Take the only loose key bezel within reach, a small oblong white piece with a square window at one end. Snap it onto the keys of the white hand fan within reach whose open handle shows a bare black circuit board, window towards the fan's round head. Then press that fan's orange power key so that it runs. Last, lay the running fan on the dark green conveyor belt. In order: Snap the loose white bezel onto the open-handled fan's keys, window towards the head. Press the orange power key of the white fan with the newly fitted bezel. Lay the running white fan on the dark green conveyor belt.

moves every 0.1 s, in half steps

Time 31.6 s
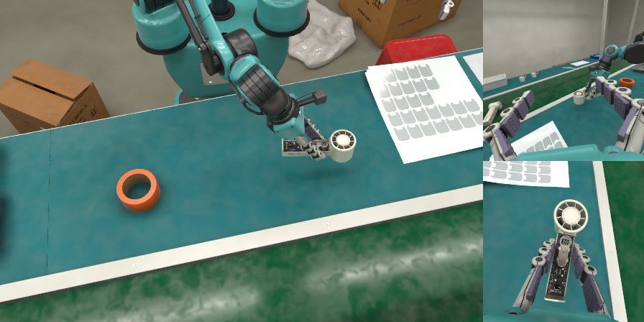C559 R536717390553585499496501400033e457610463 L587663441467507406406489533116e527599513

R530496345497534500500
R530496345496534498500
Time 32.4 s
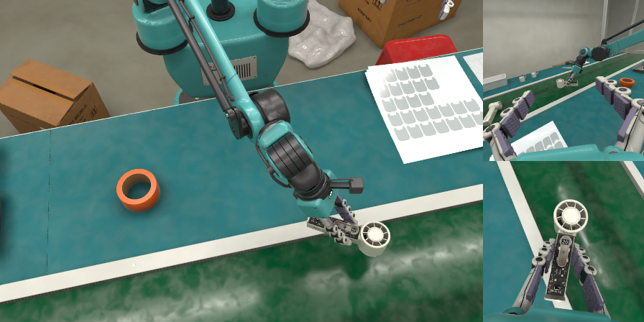C559 R548719335550584478458501409033e467634438 L587663441467507406406489532116e527599513

R519574408496514495500
R511576440
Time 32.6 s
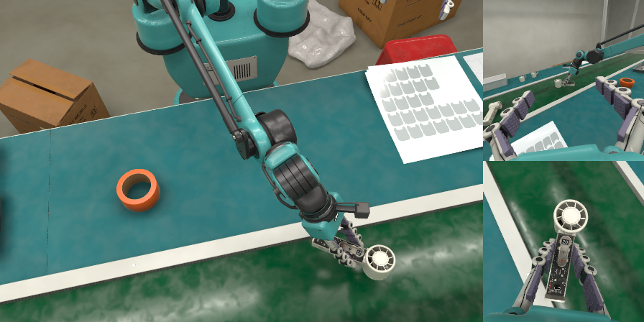C559 R549725326550583475454501411033e470643432 L587663441467507406406489532116e527599513

R507564464
R502544483
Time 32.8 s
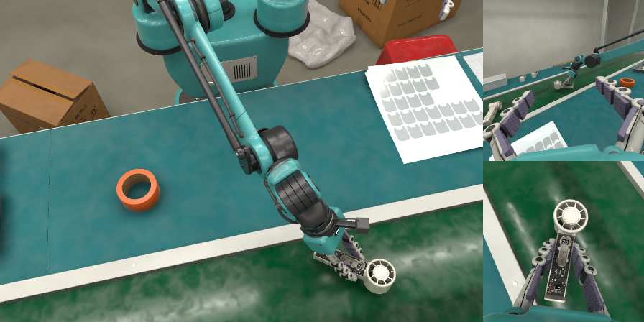C559 R550731322550583474453500412033e471650429 L587663441467507406406489533116e526599513

R499528493
hold
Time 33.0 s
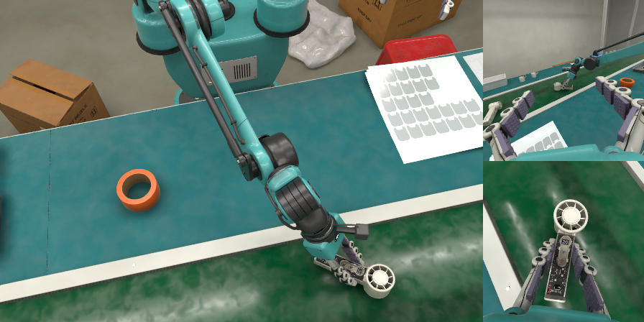C559 R551735321550582474453500412033e471652428 L587663441467507406406489533116e527599513

hold
hold
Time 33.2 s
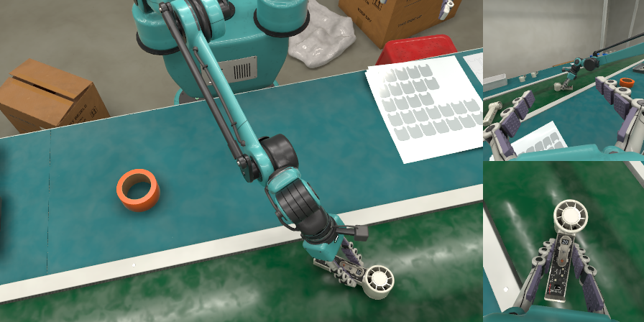C559 R550735321550583473453500412033e471653428 L587663441467507406406489533116e527599513

hold
hold
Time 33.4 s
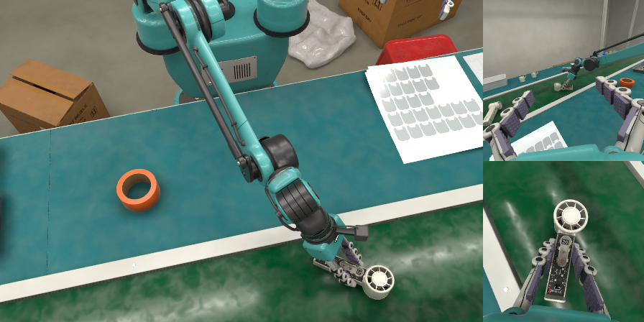C559 R550735321550583474453500412033e471653428 L587663441467507406406489533116e527599513

hold
hold
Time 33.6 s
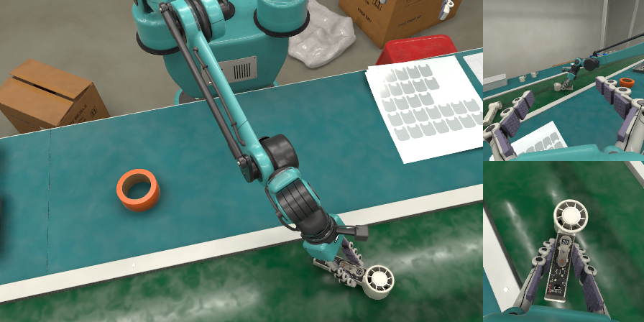C559 R550735321550583474453500412033e471653428 L587663441467507406406489533116e527599513

hold
hold
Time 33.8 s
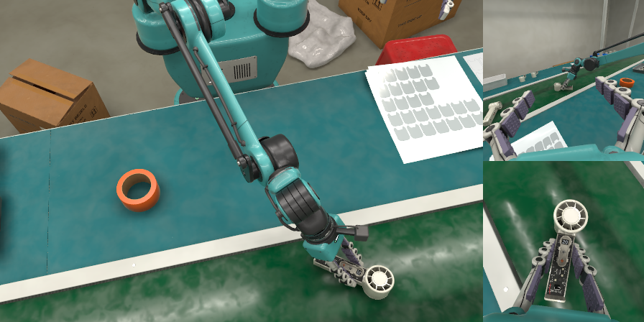C559 R550735321550583474453500412033e471653428 L587663441467507406406489533116e527599513

hold
hold
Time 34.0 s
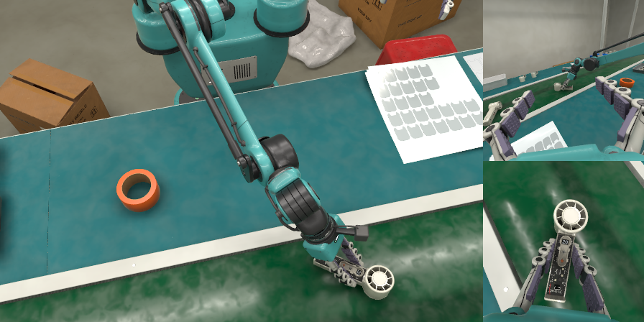C559 R550735321550583474453500412033e471653428 L587663441467507406406489533116e527599513

hold
hold
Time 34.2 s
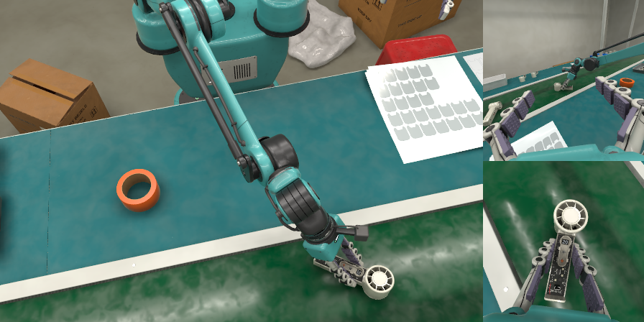C559 R550735321550583474453500412033e471653428 L587663441467507406406489533116e527599513

hold
hold
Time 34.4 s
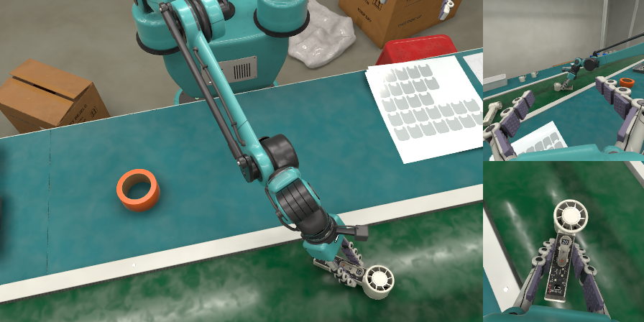C559 R550735321550583474453500412033e471653428 L587663441467507406406489533116e527599513

hold
hold
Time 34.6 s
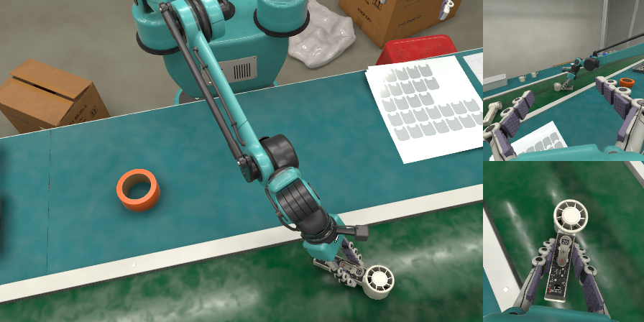C559 R550735321550583474453500412033e471653428 L587663441467507406406489533116e527599513

hold
hold
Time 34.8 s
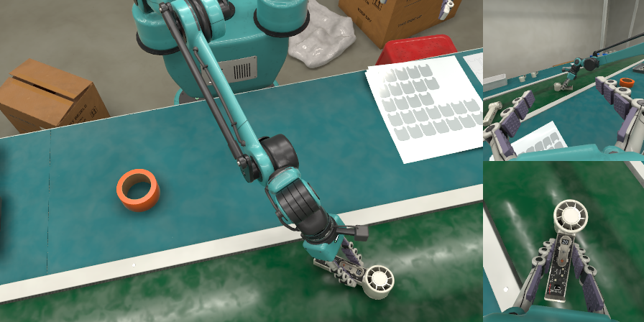C559 R550735321550583474453500412033e471653428 L587663441467507406406489533116e527599513

hold
hold
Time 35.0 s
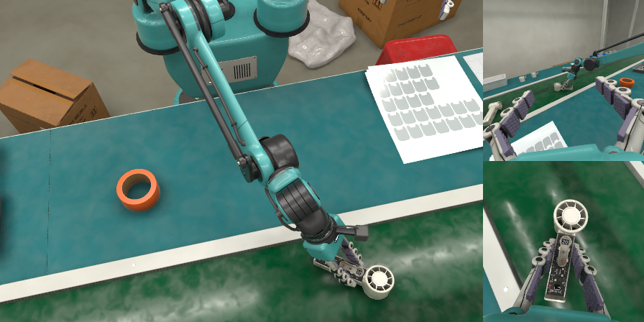C559 R550735321550583474453500412033e471653428 L587663441467507406406489533116e527599513

hold
hold
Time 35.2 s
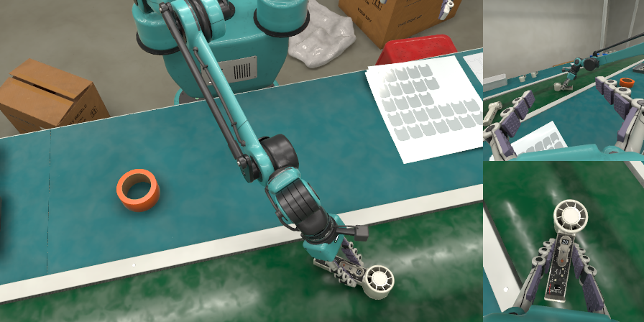C559 R550735321550583474453500412033e471653428 L587663441467507406406489533116e527599513

hold
hold
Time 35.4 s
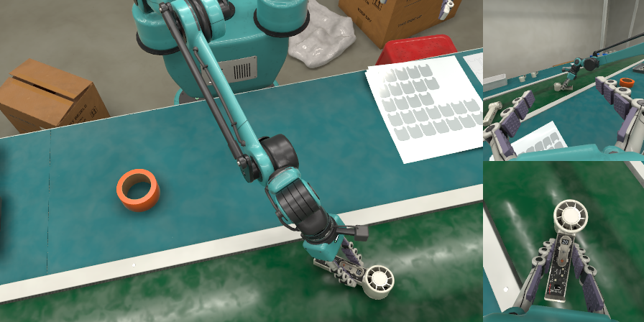C559 R550735321550583474453500412033e471653428 L587663441467507406406489533116e527599513

hold
hold
